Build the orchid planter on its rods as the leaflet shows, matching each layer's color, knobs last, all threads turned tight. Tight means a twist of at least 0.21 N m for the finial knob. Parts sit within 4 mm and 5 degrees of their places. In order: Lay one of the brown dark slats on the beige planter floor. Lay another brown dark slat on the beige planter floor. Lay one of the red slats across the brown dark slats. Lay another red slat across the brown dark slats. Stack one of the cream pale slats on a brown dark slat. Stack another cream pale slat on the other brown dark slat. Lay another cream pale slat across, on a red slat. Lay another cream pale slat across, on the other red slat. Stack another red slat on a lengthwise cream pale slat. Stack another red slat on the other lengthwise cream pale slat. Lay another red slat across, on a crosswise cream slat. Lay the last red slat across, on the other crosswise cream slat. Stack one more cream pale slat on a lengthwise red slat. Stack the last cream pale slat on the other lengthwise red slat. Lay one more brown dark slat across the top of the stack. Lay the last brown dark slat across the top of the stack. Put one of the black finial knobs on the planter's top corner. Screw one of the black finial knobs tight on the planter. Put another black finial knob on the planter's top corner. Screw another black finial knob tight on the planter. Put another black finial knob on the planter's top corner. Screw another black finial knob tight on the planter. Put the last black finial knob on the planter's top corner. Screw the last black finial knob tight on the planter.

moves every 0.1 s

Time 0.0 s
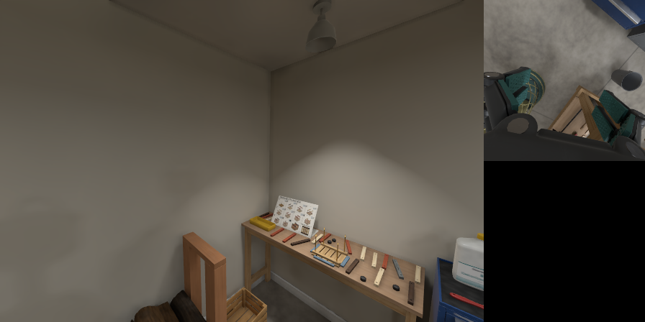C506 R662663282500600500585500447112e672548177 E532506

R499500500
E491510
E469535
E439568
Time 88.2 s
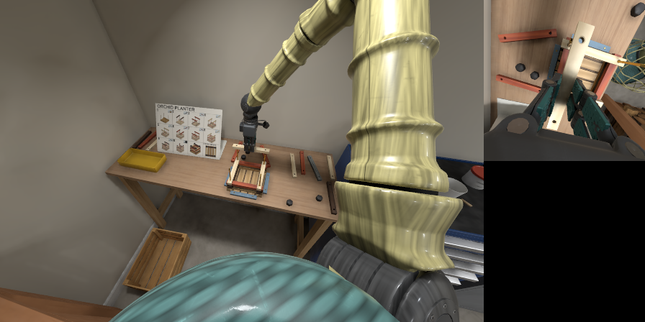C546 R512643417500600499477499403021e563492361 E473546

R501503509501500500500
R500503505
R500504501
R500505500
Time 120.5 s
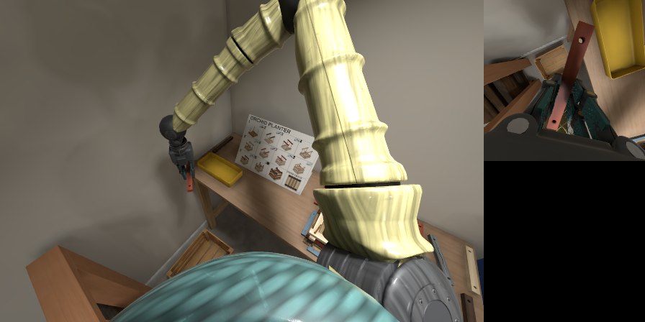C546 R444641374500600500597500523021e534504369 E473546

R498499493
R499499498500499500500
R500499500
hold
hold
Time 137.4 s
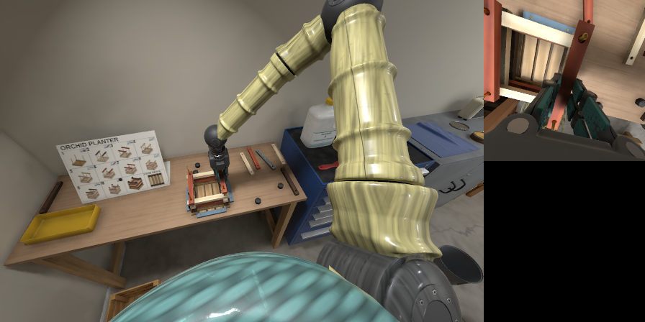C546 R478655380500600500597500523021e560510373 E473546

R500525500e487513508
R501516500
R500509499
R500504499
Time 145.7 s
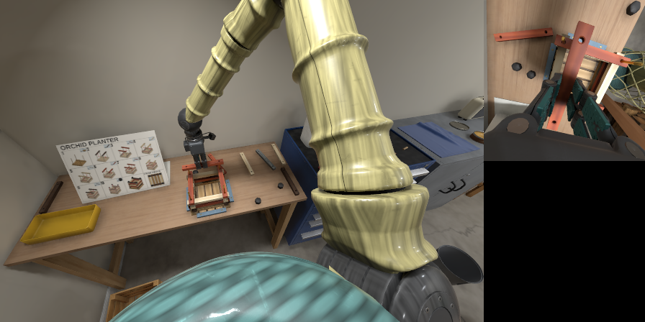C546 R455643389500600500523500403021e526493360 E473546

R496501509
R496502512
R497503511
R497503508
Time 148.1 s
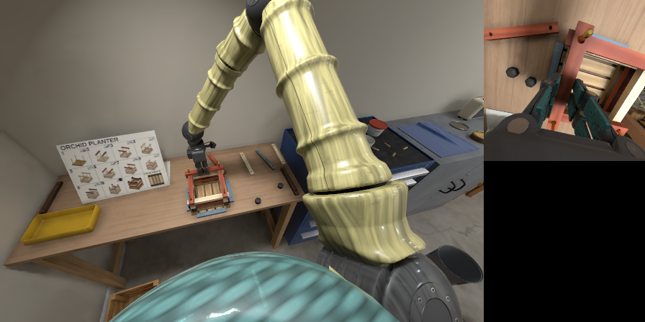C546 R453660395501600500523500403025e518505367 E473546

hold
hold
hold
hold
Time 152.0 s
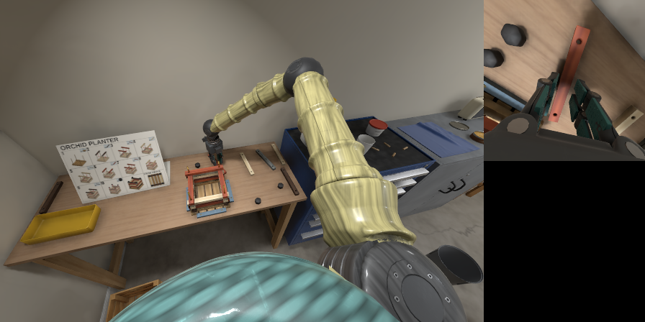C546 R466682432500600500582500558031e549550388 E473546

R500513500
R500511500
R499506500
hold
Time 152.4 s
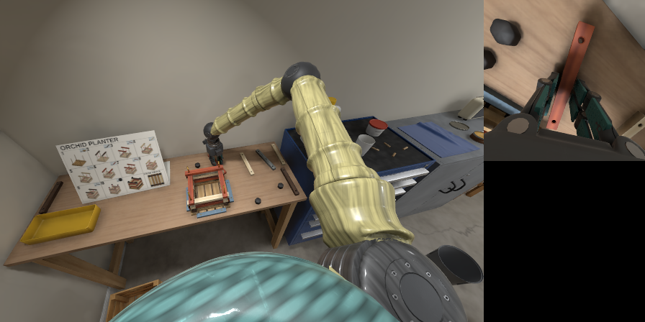C546 R466687431500600500581500558031e548553388 E473546

R500500499
hold
hold
R500499500500500500469
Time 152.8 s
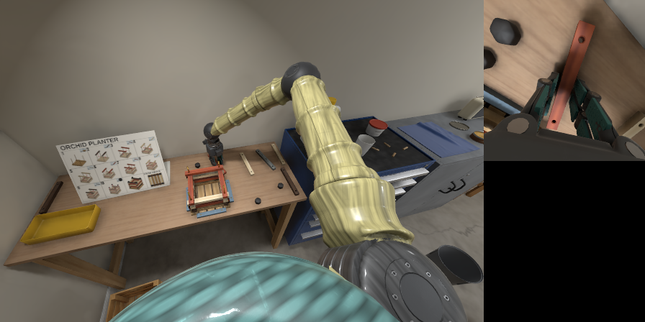C546 R466687431500600500581500558031e548553388 E473546

hold
hold
hold
hold
R499495500e499495499
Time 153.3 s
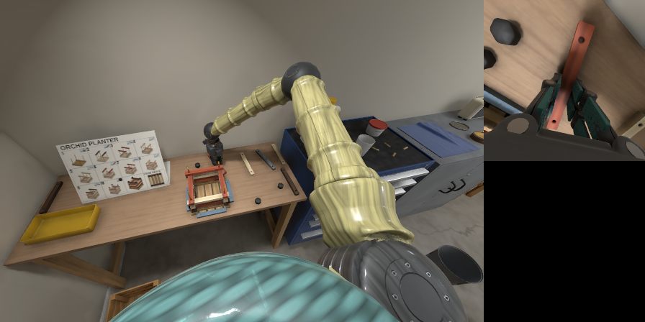C546 R466686431500600500581500558021e548553388 E473546

R499488500e501490498
R500476499500502500500e505483497
R500466499500505500500
R500456499500513500500
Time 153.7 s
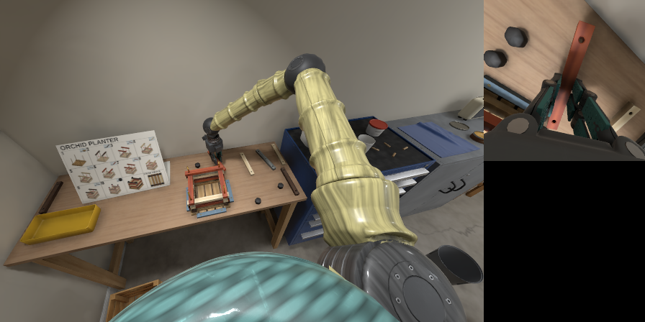C546 R466677431500600501583500555021e550546387 E473546

R500450499499522500500
R500447497499528500500e507462489
R500446493499530499500
R499451480500530499500
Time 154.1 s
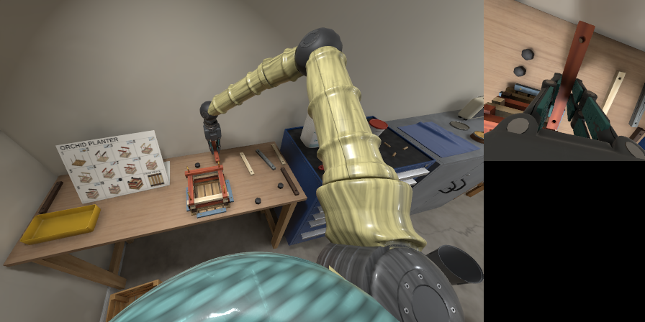C546 R466655430499600500598500520021e553530382 E473546

R499460466500529499500
R500475454499529500500e499460483
R500488447499530500500e493463483
R499497444499530499500e487466483
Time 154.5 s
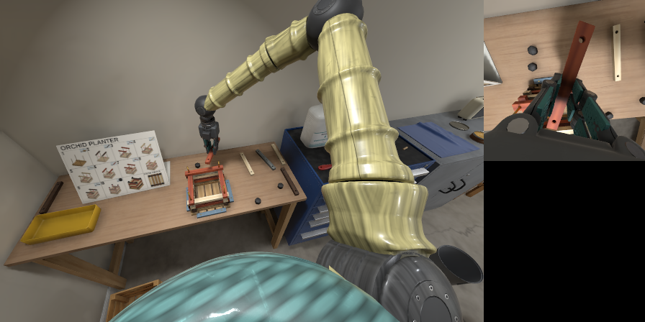C546 R466643415499600500598501482021e553512375 E473546

R499500443499530499500e483468482
R499500443499530500500e479468480
R500499442499530500500
R500499443500530500500
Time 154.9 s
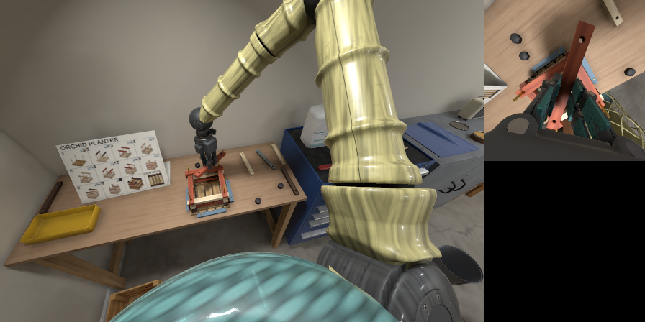C546 R465643387500600500577500436021e544498366 E473546

R499500444500529499500e464467471
R498500445499528500500e460469468
R499499449499527500500
R500499457499523500500
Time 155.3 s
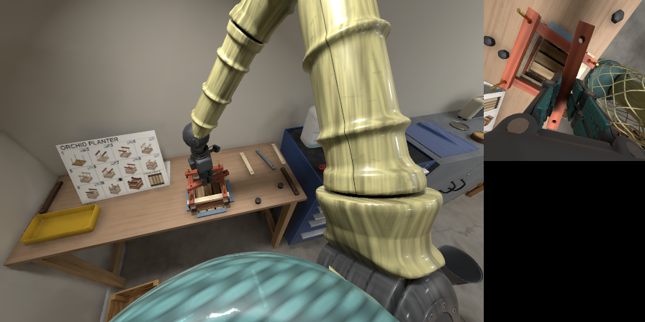C546 R464643364500600500544501410021e527483352 E473546

R500500466499518500500
R499500477500513500500
R499500486500508500500
R500500493
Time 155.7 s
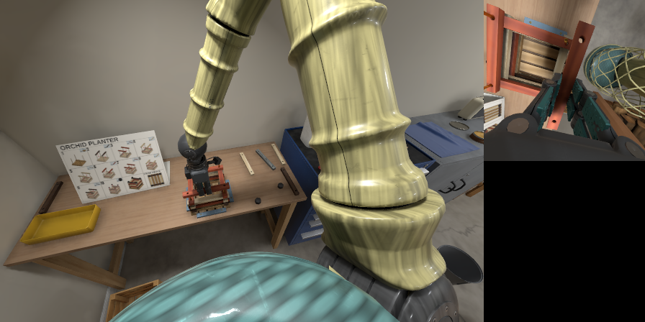C546 R464643353500600501525501403021e517478343 E473546

hold
hold
hold
hold
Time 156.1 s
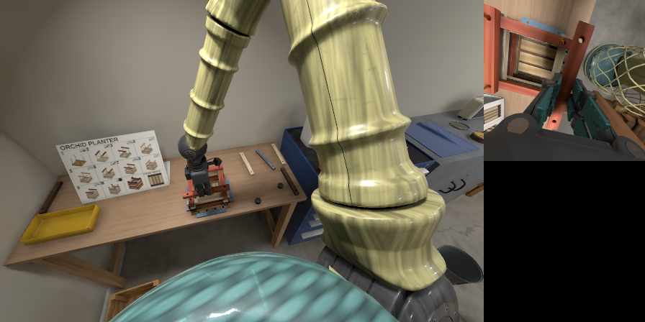C546 R464643352500600500524500403021e517478343 E473546

hold
hold
hold
hold
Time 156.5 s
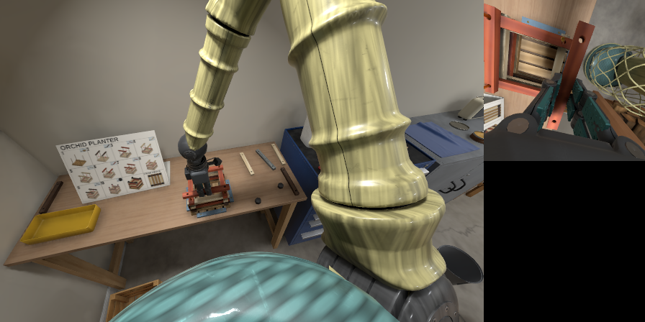C546 R464643352500600500524500403021e517478343 E473546

hold
hold
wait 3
R497500504
R496500509
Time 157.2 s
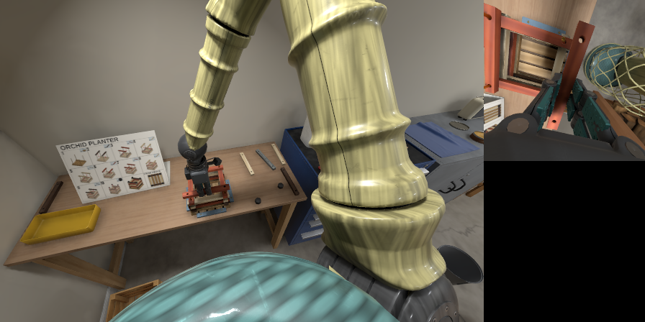C546 R463643353500600500524500403021e518478344 E473546

R495501512
R495502513e501506507
R496503509e498505505
R498504504e496504503
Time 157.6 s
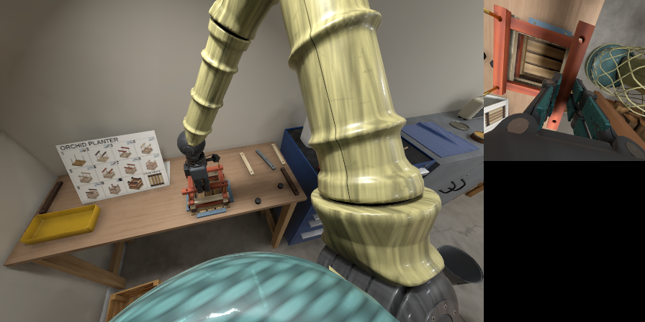C546 R462644358500600500524500403021e519481347 E473546

R499505502e495503501
R499505501e495503501
R500506500e494503501
R500506500e494503501
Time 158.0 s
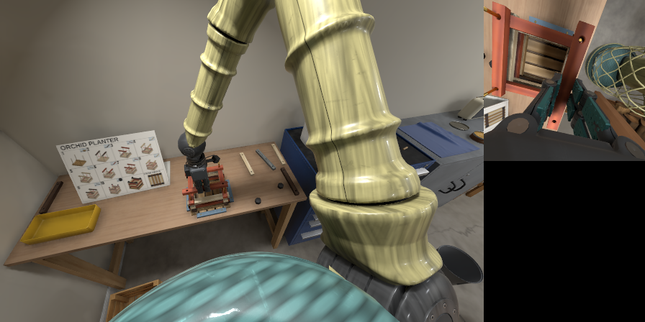C546 R461646359500600500524500403021e517482348 E473546

Re494503500
hold
R500499499
hold
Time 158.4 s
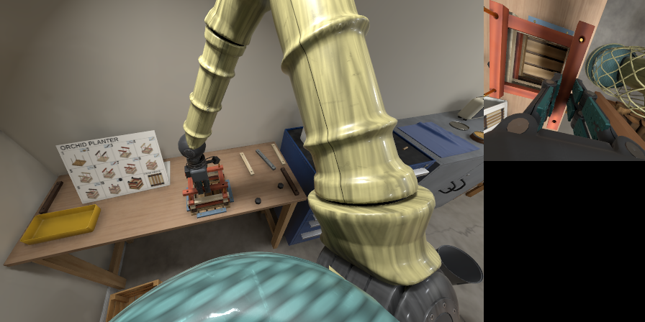C546 R461647358500600500524500403021e515483348 E473546

hold
hold
R500506500
R500514500
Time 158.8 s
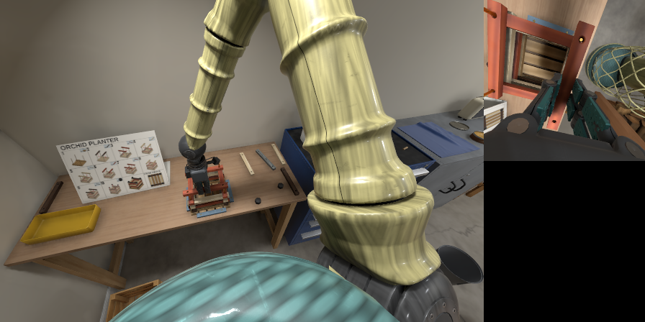C546 R461649359500600500524500403021e515483348 E473546

R500523500
R499527500
R499522499e478512502
R500513499e485507499
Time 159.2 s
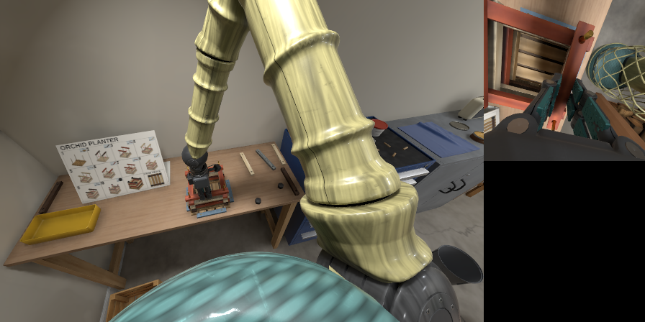C546 R462659358500600500524500403021e507490350 E473546

R500505499e492503499
R500501500500500500510e498501500
R500501500
hold
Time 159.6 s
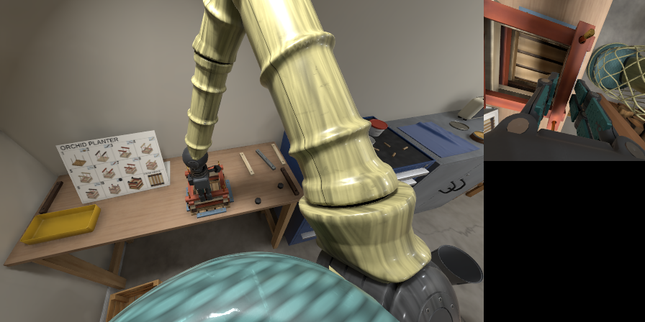C546 R461660358500600500524500403031e505490350 E473546

hold
hold
hold
hold
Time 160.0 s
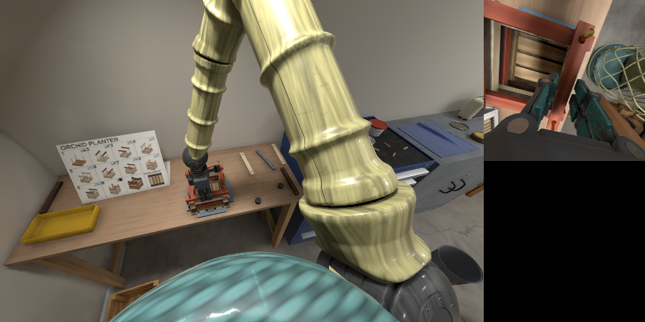C546 R461660358500600500524500403031e505490350 E473546

R500495500
R500488500
R500476499
R502467501
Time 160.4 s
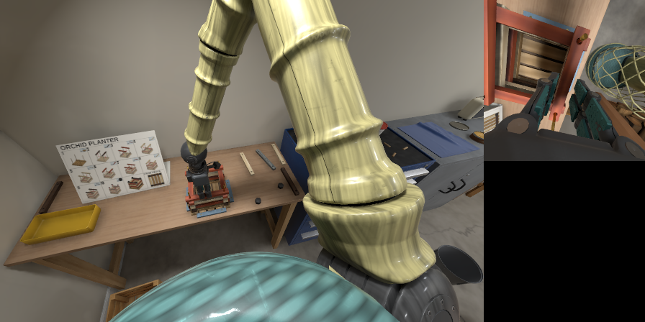C546 R462652358500600500524500403031e510487349 E473546

R511465510500496500500e544483500
R522470521500492500500e555489506
R535482533499487500500e564501516
R544494542499482500500
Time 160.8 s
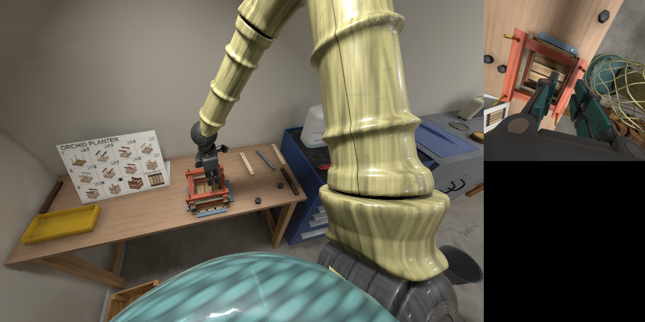C546 R473642369499600500538500408031e533482352 E473546

R548500545500479499500
R548501545500479499500e567520518
R547500545500480500500e565521513
R548500544501480500500e563523509
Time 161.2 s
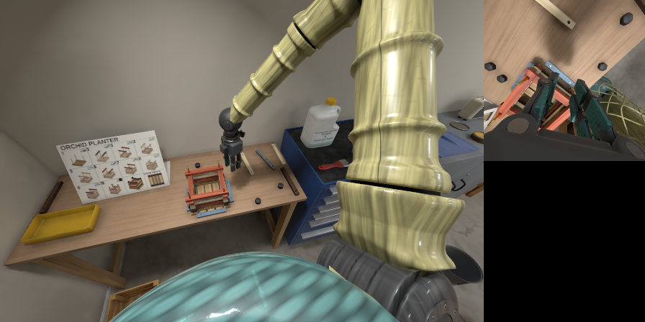C546 R494642389499600499564500423031e564491360 E473546

R547500544501479499500e559524505
R548501546500479499500e555526503
R548504546500479499500e551527502
R547506545501480500500e545528502
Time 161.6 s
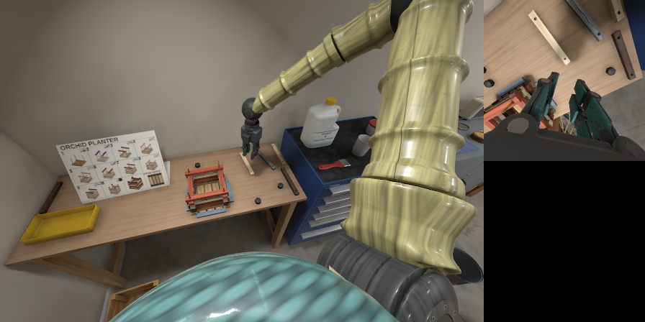C546 R516643408499600499585500447031e589503361 E473546

R546513544501480500500e538530503
R545519543501479499500
R542527542501479499500
R540533540501480499500
